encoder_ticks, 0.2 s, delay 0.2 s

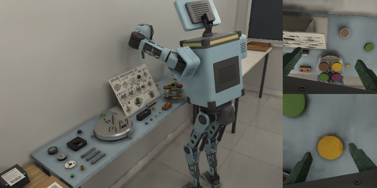R joints 92 24 -101 67 93 -72 -65, 554 -166 42, -3 8 -100, 96 29 -1, 76. L joints 132 37 -108 94 -66 90 -119, 471 200 337, 0 0 -100, 14 -99 0, 110. Torso joints 503. Base. Camera -1118 1245 895, 78 -46 -43, -54 -84 -7
3094,2326,901,2809,3101,1233,1310,76,3553,2467,816,3117,1301,3071,699,110,503,0,0,2048

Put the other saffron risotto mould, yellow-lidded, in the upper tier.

3063,2312,901,2779,3086,1256,1297,76,3553,2467,816,3117,1301,3072,699,110,503,0,0,2048
